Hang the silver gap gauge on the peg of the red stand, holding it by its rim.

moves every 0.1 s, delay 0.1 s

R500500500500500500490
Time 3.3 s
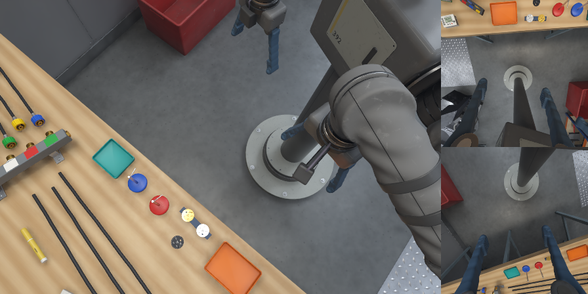C571 R515657369500600500561500421124e478608441 L542649296500600500439500579124e593615238

R498502493499502500500
R495504483499504500481
R489509465497510499500
R482515446495517497490
R477521432492524496500
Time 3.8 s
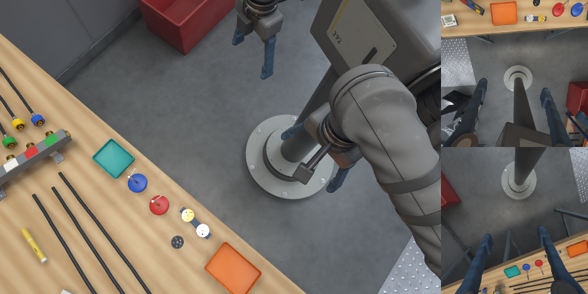C571 R513659362501600498556498417100e477609438 L542649296500600500439500579124e593615238

R474525425490529495491
R474529422489532494500
R473531421488535492490
R473534422488537490500e496550462
R473535422488539488490
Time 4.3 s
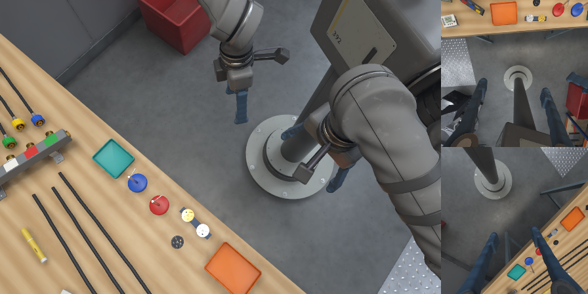C571 R504669333506599485518484403076e475620422 L542649296500600500439500579124e593615238

R473537423488540487500
R473539424488541485491
R474541425489541483500
R475542426490542481490
R476545427491542480500
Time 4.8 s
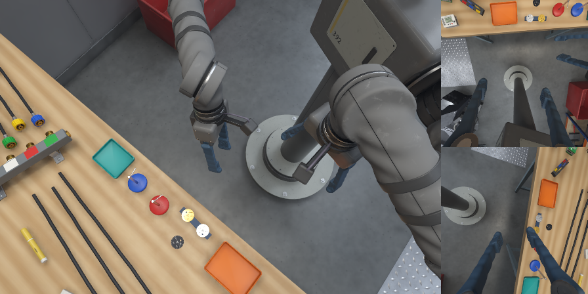C571 R494684303513593467462474411052e476640407 L542649296500600500439500579124e593615238

R476546428492542479500e525554458
R478549430495541478500
R479552431498540478500
R483553437500536481500
R488552444502530485500
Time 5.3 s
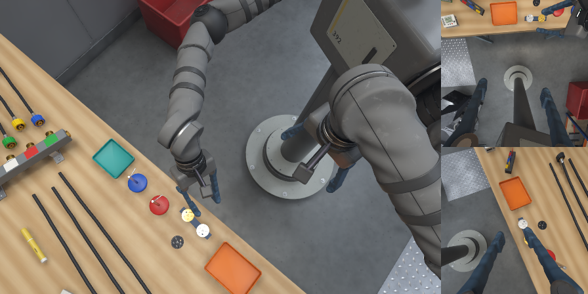C571 R486700277517587454419486443047e486658389 L542649296500600500439500579124e593615238

R493545457502522490500
R498535470
R499522483
R500512491
hold
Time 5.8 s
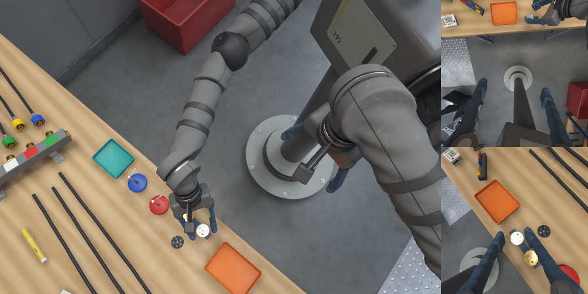C571 R484717261517586452405501467047e500662371 L542649296500600500439500579124e593615238

hold
hold
R500500500
hold
R499504500
R499510500
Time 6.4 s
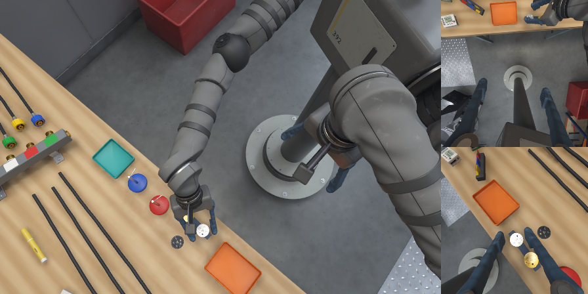C571 R484718260516586451405500468047e501662370 L542649296500600500439500579124e593615238

R500517499
R500521499
R500521499
R500519500
R500515500
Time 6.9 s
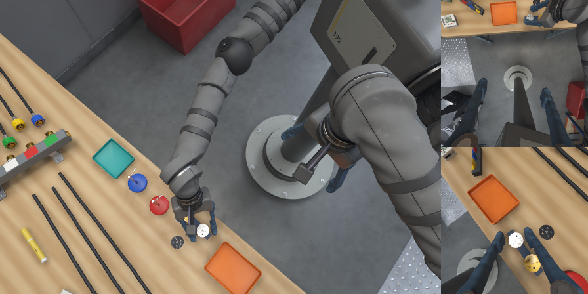C571 R484724260516586451405500468047e503664369 L542649296500600500439500579124e593615238

R500510500
R500506500
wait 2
R499502500500500500490
R499502500500500500490
R499502500500500500490
hold
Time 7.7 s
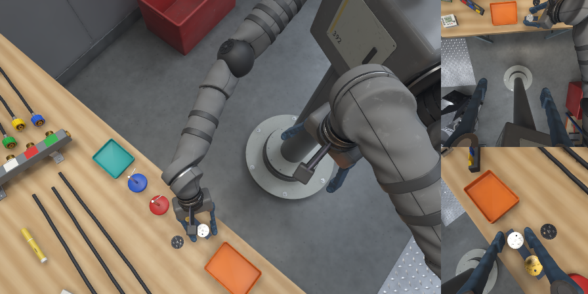C571 R484727260516586451405500468047e504666369 L542649296500600500439500579124e593615238

hold
R500502500500500500496
hold
hold
hold
hold
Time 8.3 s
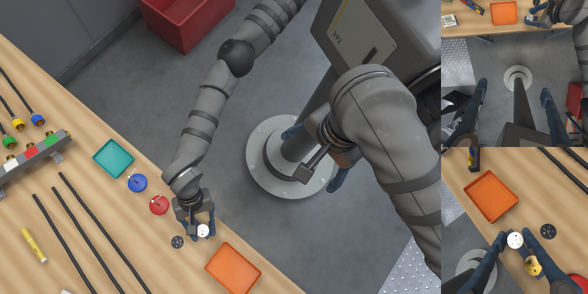C571 R483727260516586451405500468038e504666369 L542649296500600500439500579124e593615238

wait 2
R499496500499500500500
R498490500496501500500
R496482502489502501500
R495477504482504501500e477537548
R495476507475506502500
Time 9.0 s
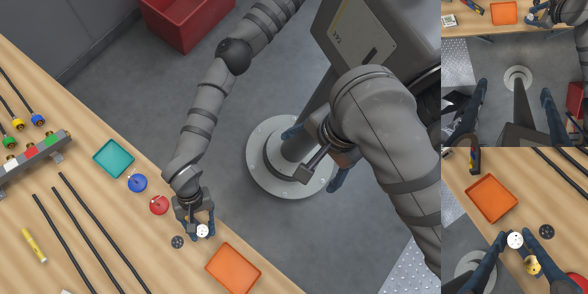C571 R483725260515584448405498469037e502667372 L542649296500600500439500579124e593615238

R494476509471507503500
R494478511469508504500
R493480512470508504500
R494485510475507503500
R496489508481506503500
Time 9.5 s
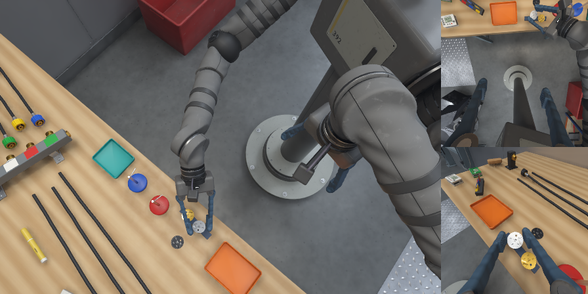C571 R481717263506561421403485481037e497688395 L542649296500600500439500579124e593615238

R497493505
R499497503494502501500
hold
hold
hold
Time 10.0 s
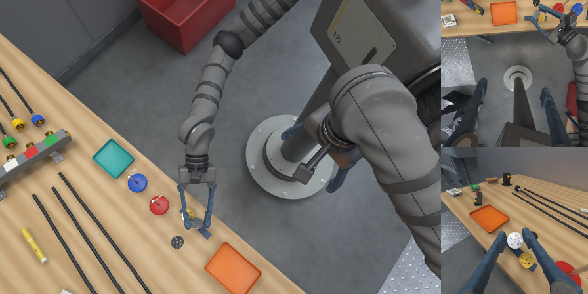C571 R479714265501547412403480489037e500697402 L542649296500600500439500579124e593615238

hold
Re509507496
Re517513492
Re524517488
R500500500e526518487
R499499502496502501500e522518496
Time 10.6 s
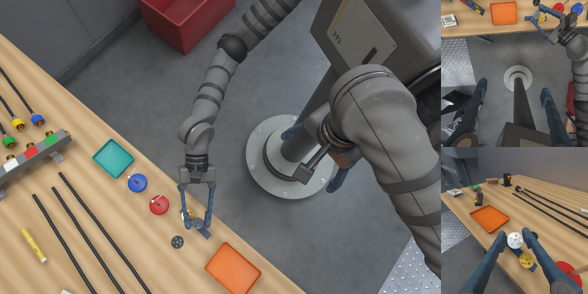C571 R480714265501547412403480488037e504700401 L542649296500600500439500579124e593615238

R497496504492504502500
R495492509484507504500
R493489514477510505500
R491487519472514507500
R488486523469517508500e558541521
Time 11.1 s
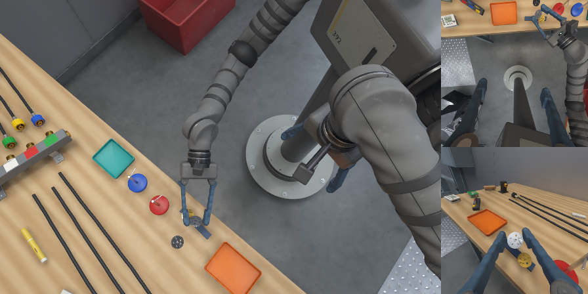C571 R479712266496538408403477495037e513709403 L542649296500600500439500579124e593615238

R486486526470521509500e561536517
R484487529471524509500e556529514
R481489531473527509500e546521512
R479491532475529508500
R478494531477530506500
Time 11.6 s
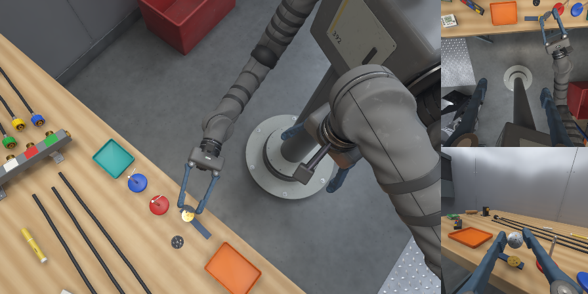C571 R473707276468495405410471532037e534722410 L542649296500600500439500579124e593615238

R477496529479530505500
R477499524481527505500
R477501517484524504500
R480502509488517503500
R484502503493511502500
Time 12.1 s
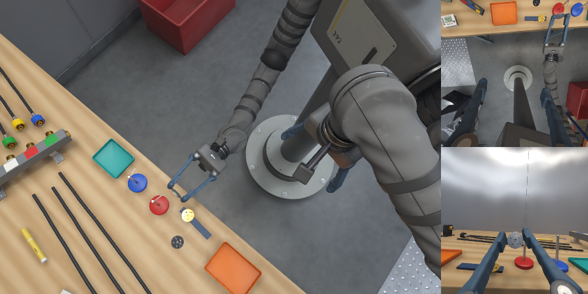C571 R464705287438468429431480569037e541724408 L542649296500600500439500579124e593615238

R489502500496506501500
hold
hold
hold
hold
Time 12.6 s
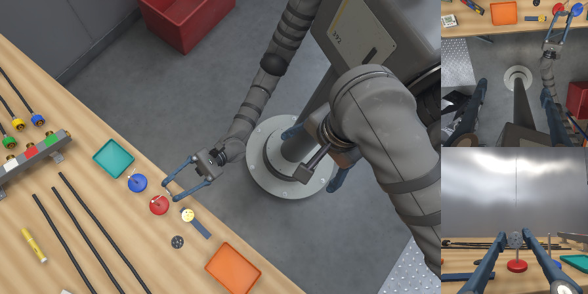C571 R459706287432462437438484577037e541722403 L542649296500600500439500579124e593615238

R497501498499500499500e493497498
R494501495497501498500e489495495
R492501494
R491501494
R493501495
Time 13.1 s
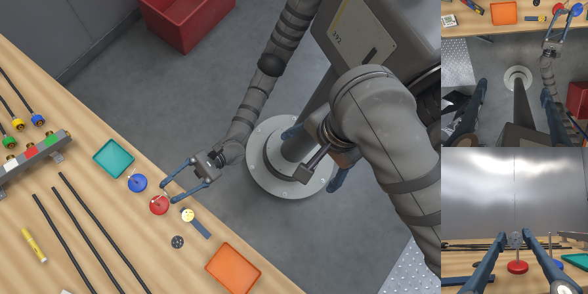C571 R458706286431462439439486578037e538721401 L542649296500600500439500579124e593615238

R494501496
R495501496
R495501497
R494501496
R493501495
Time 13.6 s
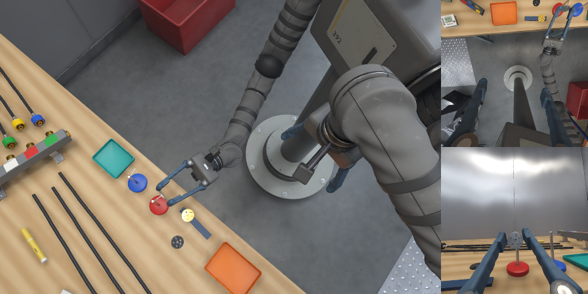C571 R455706284430462439439487578037e536719399 L542649296500600500439500579124e593615238

R493501494
R492502494
R493501495
R494501496
hold
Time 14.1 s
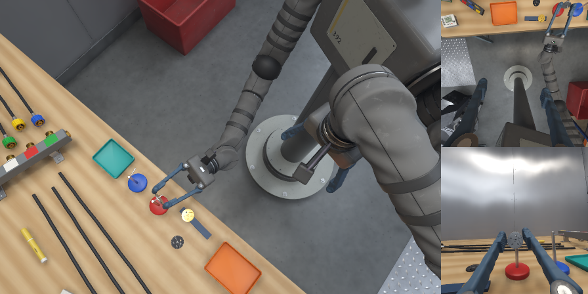C571 R452707282430462439439487578037e533717397 L542649296500600500439500579124e593615238

hold
hold
hold
R500500500500500500519
hold
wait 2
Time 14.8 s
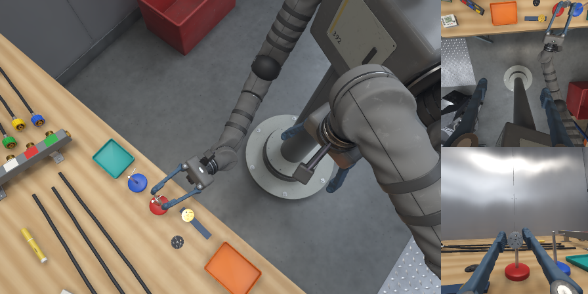C571 R452707282430462439439487578037e532716396 L542649296500600500439500579124e593615238

hold
hold
R503499502
R508498506
R518496513
R529493521
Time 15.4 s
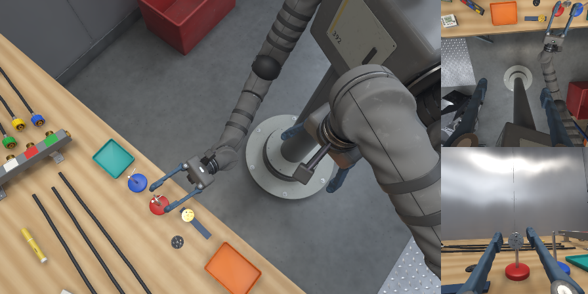C571 R453707282430462439439487578056e533717397 L542649296500600500439500579124e593615238

R536490527
R539488529
R535487526
R527489520
R517492514
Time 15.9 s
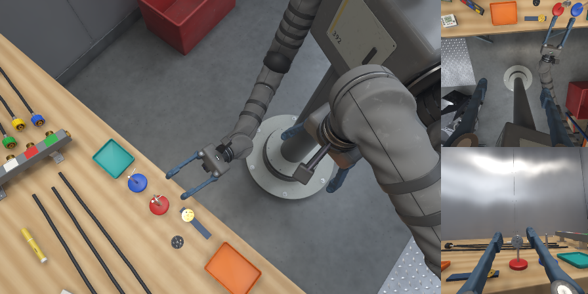C571 R464704291430463439439487578056e545725408 L542649296500600500439500579124e593615238

hold
R504498503
hold
hold
hold
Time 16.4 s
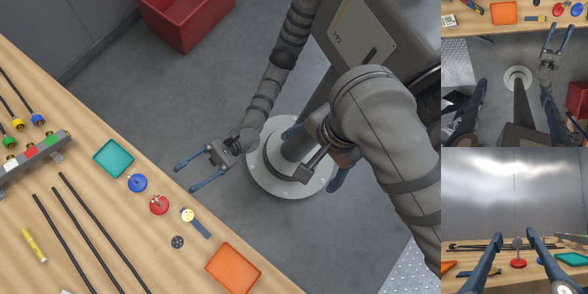C571 R470701295430462439439487578056e549726411 L542649296500600500439500579124e593615238

hold
hold
hold
hold
hold
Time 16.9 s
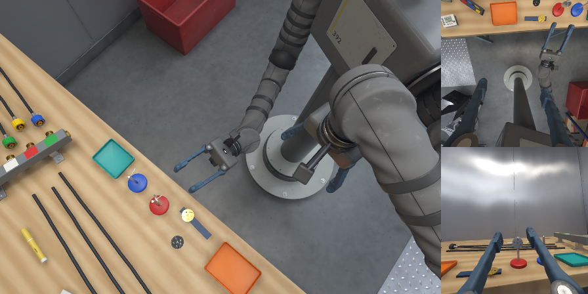C571 R470701295430462439439487578056e549726411 L542649296500600500439500579124e593615238

hold
hold
hold
hold
hold
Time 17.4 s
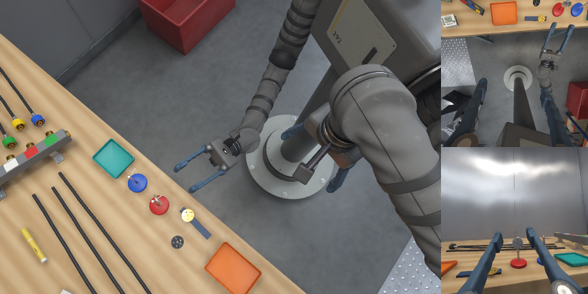C571 R470701295430462439439487578056e549726411 L542649296500600500439500579124e593615238

done
